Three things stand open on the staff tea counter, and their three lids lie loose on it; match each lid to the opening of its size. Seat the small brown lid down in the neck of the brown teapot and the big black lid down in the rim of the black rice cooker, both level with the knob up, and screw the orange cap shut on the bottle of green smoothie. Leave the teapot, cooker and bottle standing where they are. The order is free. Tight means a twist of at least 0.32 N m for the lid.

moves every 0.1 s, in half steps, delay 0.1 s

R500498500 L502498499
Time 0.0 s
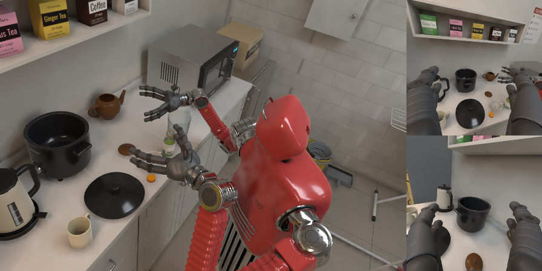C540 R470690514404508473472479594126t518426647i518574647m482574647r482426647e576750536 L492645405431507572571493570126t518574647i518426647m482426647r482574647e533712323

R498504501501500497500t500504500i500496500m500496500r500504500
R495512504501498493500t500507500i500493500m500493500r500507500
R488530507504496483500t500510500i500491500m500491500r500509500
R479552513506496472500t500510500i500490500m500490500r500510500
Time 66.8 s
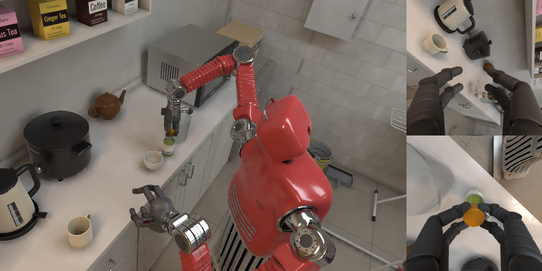C540 R499734525499600501514501401012t520486645i518514644m482516644r482483644e569648559 L484691391437541566502416555044t518530647i518470647m482470647r482530647e548740330

hold
R503522503499502498500
R503514503
R503506503
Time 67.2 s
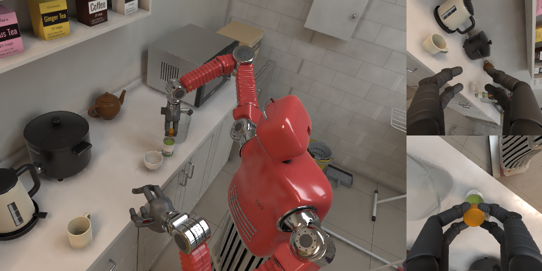C540 R499734525499600501511501401012t520486645i518514644m482516644r482483644e569647559 L483691391437541566502416555044t518530647i518470647m482470647r482530647e548740330

R503500503
R503498501499502498500
hold
hold
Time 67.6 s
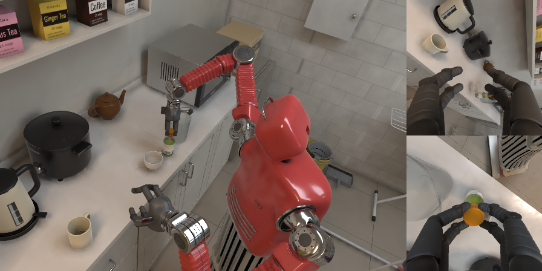C540 R499734526500600500510500401013t520486645i518515644m482516645r482483645e570647559 L483691391437542566502416555044t518530647i518470647m482470647r482530647e548740330

Rt499516493i500476489m500475489r500525489
Rt499506498i500491497m500491497r500509497
Rt500499500i500500501m500499500r500501500
Ri500501500m500500499r500501500
Rm500500499r500501500
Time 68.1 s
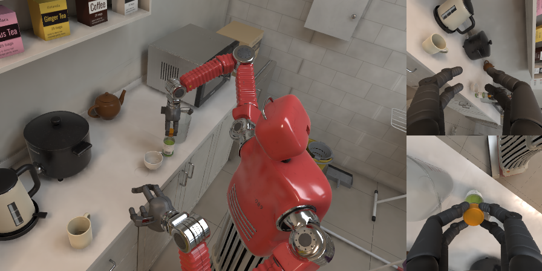C540 R500733526500600500510500401017t521484646i518517645m482519645r482481645e570647559 L483691391437541566502416555044t518530647i518470647m482470647r482530647e548740330

Rt500500499i500500499r500500499
Rt499498500i500502500m500502500r500498500
Rt499491500i500508500m500507500r500493500
Rt498485500i500514501m500513501r500487501
Rt498486500i500513501r500487501
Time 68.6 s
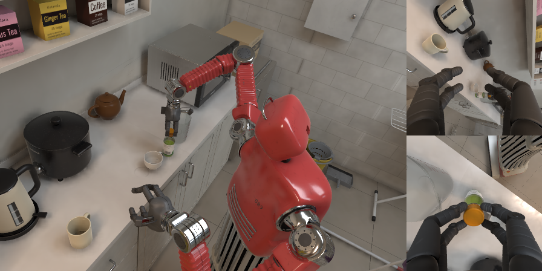C540 R500734526500600500510500401033t520475646i518524645m482525645r482474645e569647559 L483691391437542566502416555044t518530647i518470647m482470647r482530647e548740330

Rt499494501i500506501m500505501r500494501
Rt500500501r500500501
hold
Rr500502500
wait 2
R500488500
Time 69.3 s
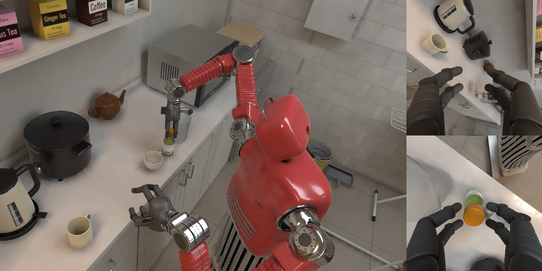C540 R500734526500600500510500401044t519470647i518530646m482530646r482470647e569647559 L483691391437542566502416555044t518530647i518470647m482470647r482530647e548740330

R501474502
R503452501
R501432497e518492497
R498424484e508496499
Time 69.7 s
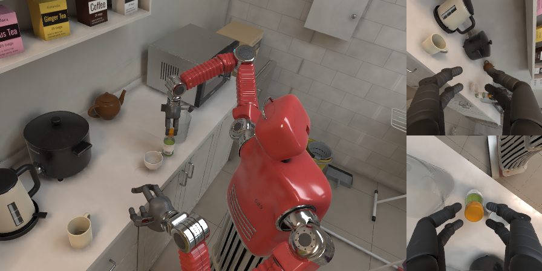C540 R500729526500600500510500401044t519470647i518530646m482530646r482470647e571646559 L483691391437542566502416555044t518530647i518470647m482470647r482530647e548740330

R493430466
R486444437
R481464415
R479474409
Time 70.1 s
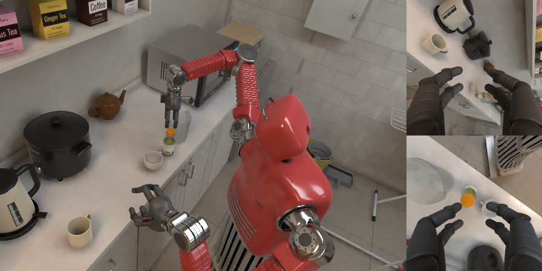C540 R497713516500600500510500401044t519470647i518530646m482530646r482470646e565646558 L483691391437541566502416555044t518530647i518470647m482470647r482530647e548740330

R479478416
R483476419
R485476424
R487480441
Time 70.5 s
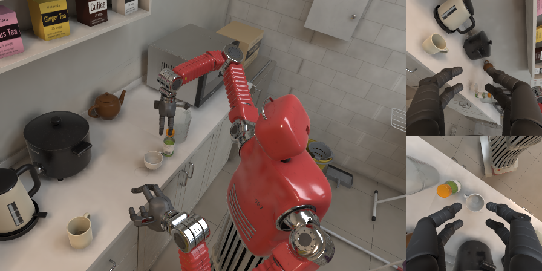C540 R493709498501600501510501400044t519470647i518530646m482530646r482470646e549645555 L483691391437542566502416555044t518530647i518470647m482470647r482530647e548740330

R491486461
R496492480
hold
hold
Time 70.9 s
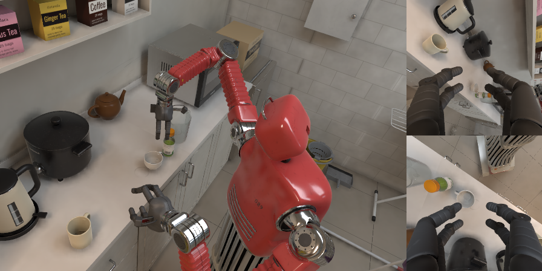C540 R491707490500600500510500400044t519470647i518530646m482530646r482470646e546640551 L483691391437542566502416555044t518530647i518470647m482470647r482530647e548740330

hold
hold
hold
hold
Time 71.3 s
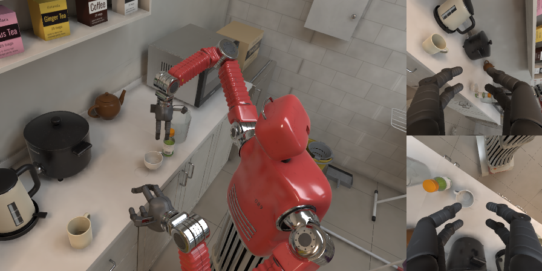C540 R491707490500600500510500401044t519470647i518530646m482530646r482470646e546640551 L483691391437542566502416555044t518530647i518470647m482470647r482530647e548740330

hold
hold
hold
hold
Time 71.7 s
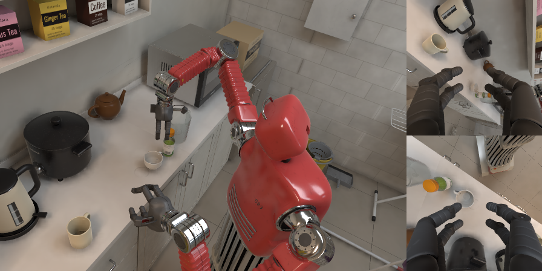C540 R491707490500600500510500401044t519470647i518530646m482530646r482470646e546640551 L483691391437542566502416555044t518530647i518470647m482470647r482530647e548740330

done
